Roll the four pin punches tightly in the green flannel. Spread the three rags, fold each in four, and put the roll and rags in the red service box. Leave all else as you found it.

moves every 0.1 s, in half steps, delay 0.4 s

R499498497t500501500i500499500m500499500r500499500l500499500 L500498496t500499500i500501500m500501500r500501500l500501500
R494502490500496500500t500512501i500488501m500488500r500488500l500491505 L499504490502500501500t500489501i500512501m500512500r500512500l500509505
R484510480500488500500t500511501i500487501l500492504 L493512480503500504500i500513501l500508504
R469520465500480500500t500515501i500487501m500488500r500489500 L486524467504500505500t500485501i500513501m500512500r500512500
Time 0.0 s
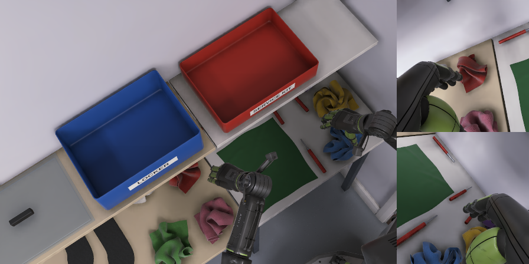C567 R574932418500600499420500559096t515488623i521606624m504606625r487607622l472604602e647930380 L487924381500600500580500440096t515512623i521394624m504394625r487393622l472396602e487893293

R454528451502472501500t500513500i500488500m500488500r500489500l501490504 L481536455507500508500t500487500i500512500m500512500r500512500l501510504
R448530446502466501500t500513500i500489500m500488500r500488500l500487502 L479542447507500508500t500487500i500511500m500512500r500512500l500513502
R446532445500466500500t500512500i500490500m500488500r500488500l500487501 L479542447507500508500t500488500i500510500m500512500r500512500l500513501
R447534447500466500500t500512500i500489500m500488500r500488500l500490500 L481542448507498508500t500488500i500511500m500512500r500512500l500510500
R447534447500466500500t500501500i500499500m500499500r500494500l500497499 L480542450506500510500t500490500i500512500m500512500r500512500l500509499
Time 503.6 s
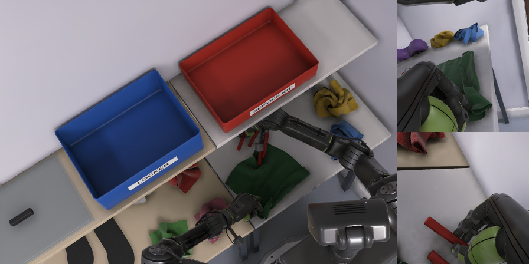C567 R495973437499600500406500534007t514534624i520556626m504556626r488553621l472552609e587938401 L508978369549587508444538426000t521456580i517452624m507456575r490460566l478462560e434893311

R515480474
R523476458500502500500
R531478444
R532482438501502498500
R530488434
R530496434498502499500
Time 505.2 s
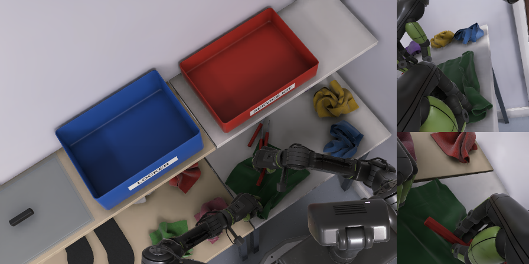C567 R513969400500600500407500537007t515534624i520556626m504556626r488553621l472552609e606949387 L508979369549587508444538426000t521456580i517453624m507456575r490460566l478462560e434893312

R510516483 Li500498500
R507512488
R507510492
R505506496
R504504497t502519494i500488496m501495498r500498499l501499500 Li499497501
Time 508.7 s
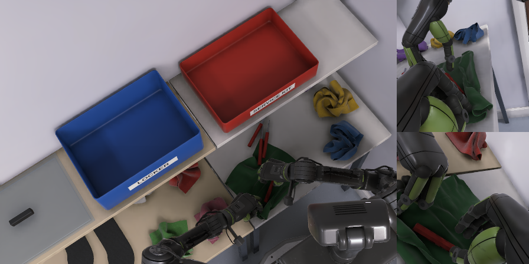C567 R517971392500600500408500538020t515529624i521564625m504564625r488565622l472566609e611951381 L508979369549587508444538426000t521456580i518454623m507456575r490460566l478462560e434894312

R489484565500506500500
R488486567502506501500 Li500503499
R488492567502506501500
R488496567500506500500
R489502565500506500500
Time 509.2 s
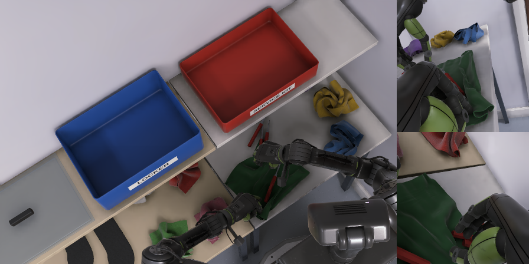C567 R514967408500600500410500543020t515529624i521564625m504564625r488565622l472566609e606948389 L508978369549587508444538426000t521456580i518458622m507456575r490460566l478462560e434893312

R488506567502506501500
R488510567502506501500
R487510564
R491508550501504503500 Li500502499
R494506536 Li500501499
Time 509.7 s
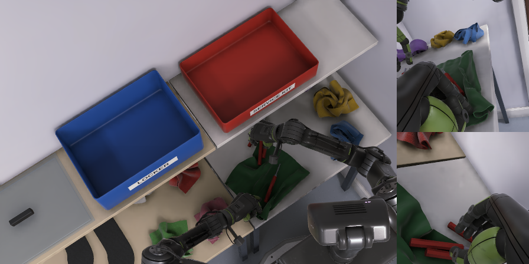C567 R510967427500600500412500548020t515529624i521564625m504564625r488565622l472566609e601943396 L508978369549587508444538426000t521456580i518459622m507456575r490460566l478462560e434893312

R499502518500502500500
R502498505 Li500499500
hold
hold
R498504495t500501500i500499500m500499500r500499500l500499500 Li500501500
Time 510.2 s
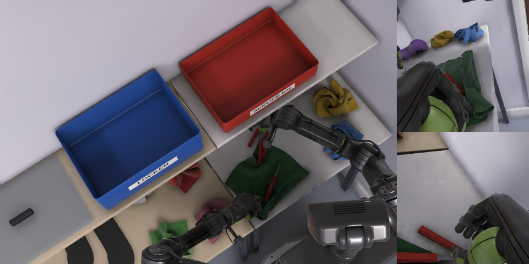C567 R507970441499600500414499551020t515529624i521564625m504564625r488565622l472566609e596940399 L508978369549587508444538426000t521456580i518459622m507456575r490460566l478462560e434893312

R496512491
R495518488
R494520490
R494518490
R497516494502498501500 Li500499500
R500516496
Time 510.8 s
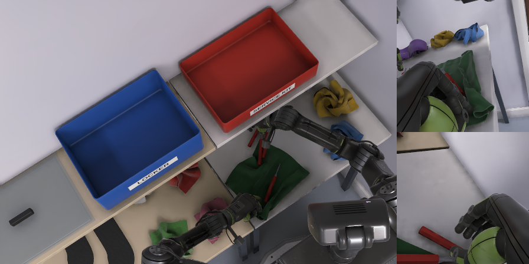C567 R507971440500600500414500551018t515530624i521563625m504563625r488564622l472566609e595940399 L508978369549587508444538426000t521456580i518458622m507456575r490460566l478462560e434894311

R501512498
R501508498
R501506498
hold
Li500501500
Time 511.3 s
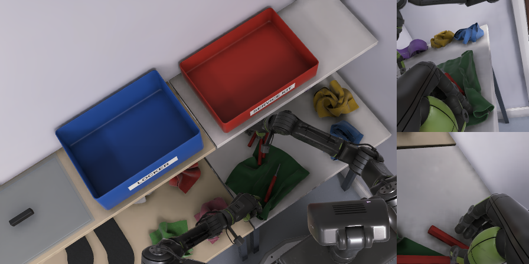C567 R505976438500600501414499550018t515530624i521563625m504563625r488564622l472565609e595942397 L508978369549587508444538426000t521456580i518458622m507456575r490460566l478462560e434893312

hold
hold
hold
R503500499
R503502499 Li500499500
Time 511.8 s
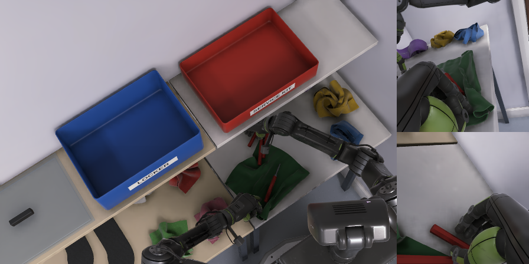C567 R505978438500600501414499550018t515530624i521563625m504563625r488564622l472565609e595942397 L508978369549587508444538426000t521456580i518458622m507456575r490460566l478462560e434893312

hold
R500502500
hold
R501502498
hold
Li500501500
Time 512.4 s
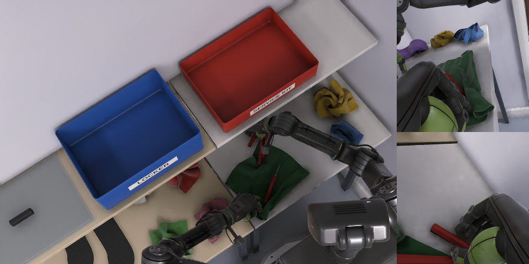C567 R505979438500600501414499550018t515530624i521563625m504563625r488564622l472565609e595942396 L508978369549587508444538426000t521456580i518458622m507456575r490460566l478462560e434893312

hold
Rt501501500
Rt500505500i500496500m500495500r500495500l500494500
R503500499
Rt500505500i500496500m500495500r500494500l500494500
Rt500506500i500495500m500495500r500494500l501494500 Li499500500
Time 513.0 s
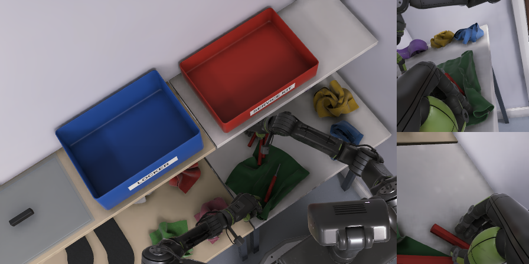C567 R505979438500600501414499550018t515530624i521563625m504563625r488564622l472565609e595942396 L508978369549587508444538426000t521456580i518458622m507456575r490460566l478462560e434894312

R501500498t500501500m500499500r500494500l501494500 Li499499500
Ri500495500r500494500l500495500
Rt501511496i499496498m501497498r500498499 Li499498500
Rt502521493i499493497m501494498r500497499
Rt503529489i499489495m501493497r501497499 Li499499501
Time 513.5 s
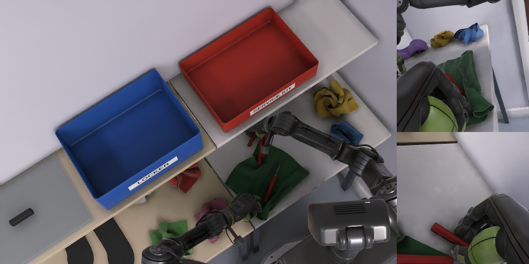C567 R505979438500600501414499550011t515533625i521559625m504558626r487557622l472558610e595942396 L508978369549587508444538426000t521456580i518458622m507456575r490460566l478462560e434893312

Rt503526490r501497499 Li499499501
Rt502525490i499486495m500493497r501496498 Li500501500
Li499500499
Rr500497499 Li500501499
hold
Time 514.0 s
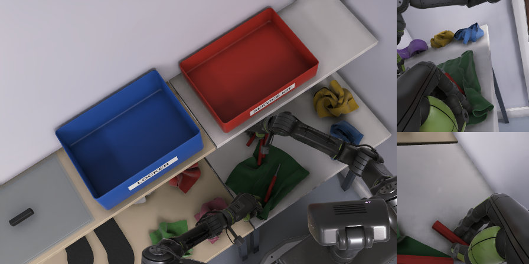C567 R505979438500600501414499550007t515535624i521558626m504557625r487554622l472553610e595942396 L508979369549587508444538426000t521456580i518456623m507456575r490460566l478462560e434894312

Li500500499
Li499499500
hold
Li499498500
Li499497500
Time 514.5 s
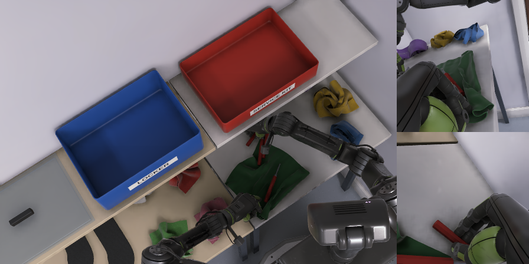C567 R505979438499600501413499550007t515535624i520558626m504557625r487553622l472553610e595942396 L508978369549587508444538426000t521457580i518456623m507456575r490460566l478462560e434894312

Li499497501
Li499496501
R503498499t501524490i500486494 Li499496501
R503494499 Li498495501
R503488499
R500480500498502499500 Li498495501
R500476500 Li498494501
R501476498m500492496
R503480499t503514494i500492497m500496498r500498499 Li498494502
R503484499t503514494i500491497 Li498493502
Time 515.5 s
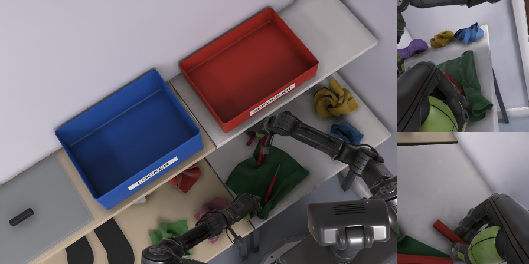C567 R506978438500600501414499550007t515536624i520558626m504557626r487553622l472553610e595942397 L508979369549587508444538426000t521456580i518454624m507456575r490460566l478462560e434894312

R503490499t501496504i500499502m500498502r500501501 Li498495501
Ri500498501r500501501
R500496500t500498502i500496500 Li499500500
Rt501508498i500493498m500498499 Li499499500
R501498498t502516494i499490496m501496498 Li499499500
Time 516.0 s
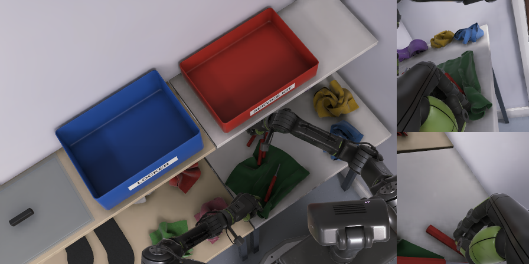C567 R506973438500600500414500551000t515546621i521554624m504552623r488550621l472553610e595941398 L508978369549587508444538426000t521456580i517451625m507456575r490460566l478462560e434894312

R501498498t501506498i499495498m500498499
Rt501502499i499497499m500499500 Li500501500
Rt501502499 Li500503499
Ri500496499
hold
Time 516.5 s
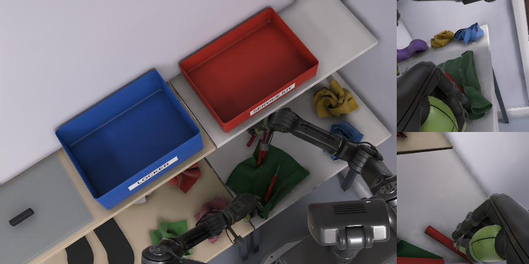C567 R505972439500600500414500551000t515543624i522552626m504550625r488551622l472553610e595941398 L508979369549587508444538426000t521456580i517449625m507456575r490460566l478462560e434894312

Li500501499
Rt501503499i500497499 Li500502499
Li500501500
hold
Li499497501
Li500499500
hold
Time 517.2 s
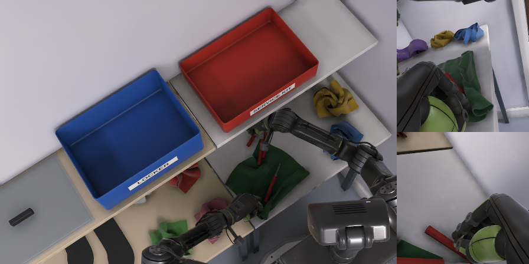C567 R505972439500600500414500551000t515543624i522552626m504550625r488551622l472553610e594941398 L508979369549587508444538426000t521456580i517453624m507456575r490460566l478462560e434894312

Rt500503499 Li500501500
Li500503499
Li500502499
R503498502t500501499i499499499m500501499r500502500l500501500 Li500500499
R504500505499502502500t500494500i500506500m500507500r500507500l500506500 Li500499500
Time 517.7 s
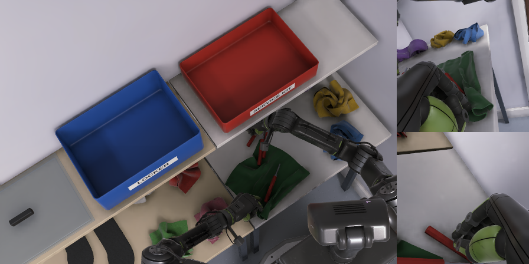C567 R505972439500600500414500551000t515543624i522552626m504550625r488551622l472553610e594941398 L508979369549587508444538426000t521456580i517452624m507456575r490460566l478462560e434894312

R507502508496502503500t500489500i500513501m500509500r500511500l500511500
R510504510495504504500t501489501i500510500m500512501r500511500l500509500 Li500499501
R509504512496504503500m500508500l500507500 Li499495502
R507506508496502503500l501503500 Li499496501
R506504506 Li500501500
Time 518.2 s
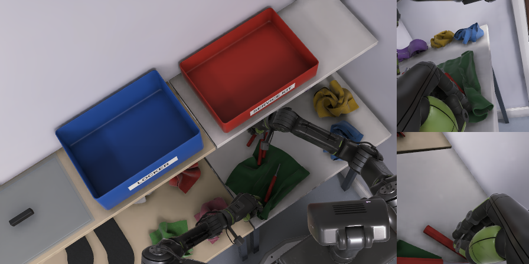C567 R506973439500600499414500552000t514540624i521555626m504553625r488555621l472556610e595941398 L508979369549587508444538426000t521456580i517453623m507456575r490460566l478462560e434894312

R505506503499502502500
R503508502
R503508499 Li500502499
R501508498
R501508498
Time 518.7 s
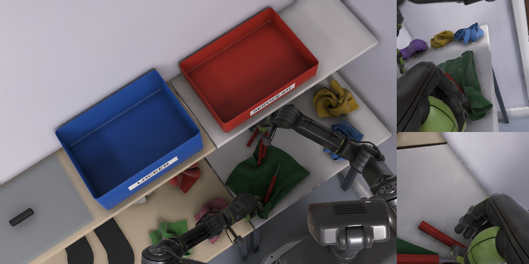C567 R507975442497600496415500553017t515531625i521563626m504563625r488564621l473565610e596941398 L508979369549587508444538426000t521456580i517450625m507456575r490460566l478462560e434894312

R501508498 Li500501500
R501506498 Li500502499
Li500501500
Li500499500
Li500499500
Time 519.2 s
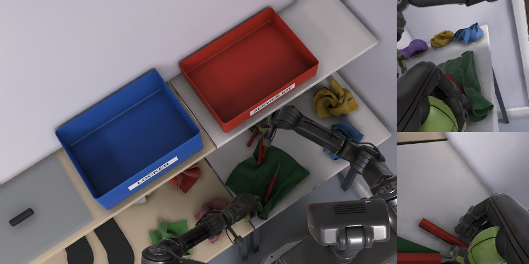C567 R508977442497600496416500554017t515531625i521563626m504563625r488564621l473565610e596941398 L508979369549587508444538426000t521456580i517453624m507456575r490460566l478462560e434894312

Li500499500
hold
hold
R501500498
R501502498 Li499497500
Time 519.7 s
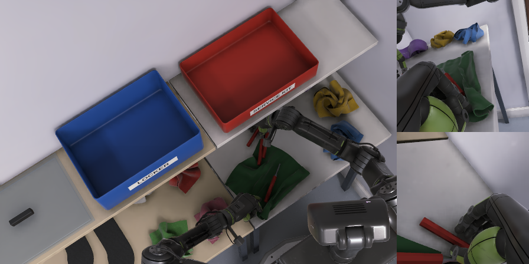C567 R508978442497600496416500554017t515531625i521563626m504563625r488564621l473565610e596942397 L508979369549587508444538426000t521456580i518455624m507456575r490460566l478462560e434894312

R501504498
R501504498 Li499497501
R501504498 Li499496501
Li499496501
Li499496501
Li499495501
hold
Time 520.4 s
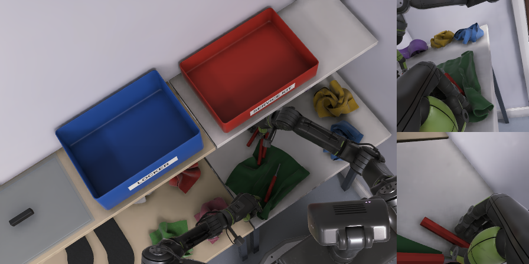C567 R507979442497600496416500554017t515531625i521563626m504563625r488564621l473565610e596942397 L508978369549587508444538426000t521456580i518454624m507456575r490460566l478462560e434894312

Rt500500499 Li499495501
Rt500504499i500497499m500498500r500498500l500497500 Li499494501
Rt500506500i500494500m500495500r500495500l500494500
Rt500504500 Li499494502
Rt500499500i500496500m500495500r500495500l500494500
Ri500499500m500495500r500495500l500494500 Li499496501
Rm500495500r500495500l500494500
Rt500505499i499497499m500501500r500495500l500497500 Li500501500
R504506497t501512497i499494498m500501499 Li500502499
